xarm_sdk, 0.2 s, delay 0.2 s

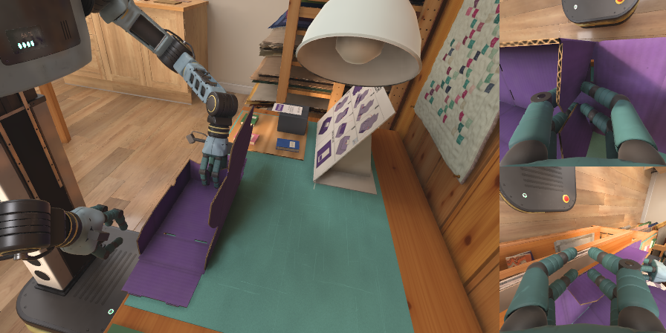R 293 -160 753, 2 64 -76, 2 76 64, 14, tips 19 -15 131, 19 15 131, -19 15 131, -19 -15 131. L 428 106 721, -1 -37 -93, 3 93 -37, 0, tips 18 4 129, 19 -10 132, -19 -11 131, -19 4 129. Base. Camera 642 -495 1246, -14 79 -59, 97 22 7
right.set_servo_cartesian([292.7, -159.7, 753.3, 139.9, 0.2, 178.6])
right.set_gripper_position(109)
right.move_thumb(18.5, -15.2, 131.0)
right.move_index(18.6, 15.3, 131.0)
right.move_middle(-18.6, 14.9, 131.1)
right.move_ring(-18.6, -15.3, 131.2)
left.set_servo_cartesian([427.7, 106.4, 721.2, -158.4, 0.1, 178.5])
left.set_gripper_position(0)
left.move_thumb(18.3, 3.5, 129.2)
left.move_index(18.6, -10.4, 131.9)
left.move_middle(-18.6, -11.5, 131.2)
left.move_ring(-18.6, 3.6, 129.1)
base.move(0.0, 0.0, 0.0)

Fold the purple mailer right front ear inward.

right.set_servo_cartesian([347.6, -157.1, 735.4, 139.9, 0.1, 178.6])
right.set_gripper_position(113)
right.move_thumb(18.5, -15.4, 131.1)
right.move_index(18.6, 15.8, 130.9)
right.move_middle(-18.6, 15.2, 131.1)
right.move_ring(-18.6, -15.1, 131.3)
left.set_servo_cartesian([427.4, 103.3, 712.3, -158.2, 0.2, 178.7])
left.move_thumb(18.7, -2.3, 127.2)
left.move_index(18.6, 3.8, 125.9)
left.move_middle(-18.6, 2.5, 125.4)
left.move_ring(-18.6, -5.5, 125.1)
base.move(0.1, 0.0, 0.0)
